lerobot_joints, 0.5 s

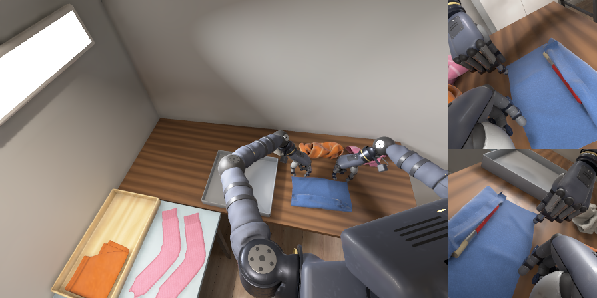R joints 69 26 -83 61 114 -68 -61, 561 -80 35, -21 2 -98, 3 100 2, 21, tips 15 21 125, 15 71 125, 6 43 75, -10 40 66, -21 39 59. L joints 80 28 -105 63 134 -59 -68, 558 99 34, -21 -2 -98, -3 100 -1, 22, tips 15 -21 124, 16 -71 125, 6 -43 74, -10 -40 66, -21 -39 60. Torso joints 671. Base. Camera -27 213 972, 58 24 -78, 21 -97 -14
{"right_j1.pos": 69.1, "right_j2.pos": 25.8, "right_j3.pos": -82.9, "right_j4.pos": 61.3, "right_j5.pos": 114.3, "right_j6.pos": -67.6, "right_j7.pos": -60.7, "right_grip.pos": 22, "right_thumb_x.pos": 15.2, "right_thumb_y.pos": 20.7, "right_thumb_z.pos": 124.8, "right_index_x.pos": 15.3, "right_index_y.pos": 70.8, "right_index_z.pos": 125.5, "right_middle_x.pos": 6.2, "right_middle_y.pos": 43.4, "right_middle_z.pos": 74.5, "right_ring_x.pos": -10.0, "right_ring_y.pos": 40.1, "right_ring_z.pos": 66.5, "right_little_x.pos": -21.0, "right_little_y.pos": 38.6, "right_little_z.pos": 59.3, "left_j1.pos": 79.9, "left_j2.pos": 27.7, "left_j3.pos": -105.0, "left_j4.pos": 62.8, "left_j5.pos": 133.9, "left_j6.pos": -59.3, "left_j7.pos": -67.9, "left_grip.pos": 23, "left_thumb_x.pos": 15.3, "left_thumb_y.pos": -20.5, "left_thumb_z.pos": 124.4, "left_index_x.pos": 15.7, "left_index_y.pos": -71.2, "left_index_z.pos": 125.3, "left_middle_x.pos": 6.1, "left_middle_y.pos": -43.3, "left_middle_z.pos": 74.2, "left_ring_x.pos": -9.9, "left_ring_y.pos": -40.2, "left_ring_z.pos": 66.2, "left_little_x.pos": -20.9, "left_little_y.pos": -39.4, "left_little_z.pos": 59.6, "t1.pos": 671.3, "forward.pos": 0.0, "left.pos": 0.0, "turn_left.pos": 0.0}

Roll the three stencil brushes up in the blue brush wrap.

{"right_j1.pos": 68.8, "right_j2.pos": 25.3, "right_j3.pos": -82.9, "right_j4.pos": 60.7, "right_j5.pos": 114.1, "right_j6.pos": -67.3, "right_j7.pos": -60.9, "right_grip.pos": 19, "right_thumb_x.pos": 15.2, "right_thumb_y.pos": 23.6, "right_thumb_z.pos": 124.6, "right_index_x.pos": 15.3, "right_index_y.pos": 70.4, "right_index_z.pos": 125.3, "right_middle_x.pos": 6.2, "right_middle_y.pos": 43.4, "right_middle_z.pos": 74.2, "right_ring_x.pos": -10.0, "right_ring_y.pos": 40.2, "right_ring_z.pos": 66.4, "right_little_x.pos": -21.0, "right_little_y.pos": 39.7, "right_little_z.pos": 59.3, "left_j1.pos": 79.6, "left_j2.pos": 27.5, "left_j3.pos": -104.9, "left_j4.pos": 62.3, "left_j5.pos": 133.8, "left_j6.pos": -59.3, "left_j7.pos": -68.2, "left_grip.pos": 17, "left_thumb_x.pos": 15.2, "left_thumb_y.pos": -23.0, "left_thumb_z.pos": 124.0, "left_index_x.pos": 15.5, "left_index_y.pos": -70.5, "left_index_z.pos": 124.9, "left_middle_x.pos": 6.1, "left_middle_y.pos": -43.4, "left_middle_z.pos": 74.6, "left_ring_x.pos": -10.0, "left_ring_y.pos": -40.1, "left_ring_z.pos": 66.7, "left_little_x.pos": -21.1, "left_little_y.pos": -39.2, "left_little_z.pos": 60.2, "t1.pos": 671.3, "forward.pos": 0.0, "left.pos": 0.0, "turn_left.pos": 0.0}
